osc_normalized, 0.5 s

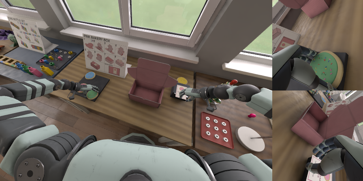R 425 -270 131, 3 2 -100, 47 88 3, 26, tips 12 20 105, 18 58 105, 3 59 105, -11 59 102. L 438 404 25, -5 -7 -100, -61 80 -3, 81, tips 13 14 102, 18 -87 105, 4 -90 105, -11 -84 103. Base. Head 7 58. Camera 121 8 664, 52 7 -85, 12 -99 0

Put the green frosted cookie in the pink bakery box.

[0.001, 0.003, 0.000, 0.000, 0.000, 0.000, 0.34, 0.000, 0.000, 0.000, 0.000, 0.000, 0.000, 0.000, 0.000, 0.000, 0.000, 0.000, 0.000, 0.004, 0.002, 0.062, 0.000, 0.000, 0.000, -0.83, 0.000, 0.000, 0.000, 0.000, 0.000, 0.000, 0.001, -0.010, 0.001, 0.000, 0.000, 0.000, 0.000, 0.000, 0.000, 0.000, 0.000]
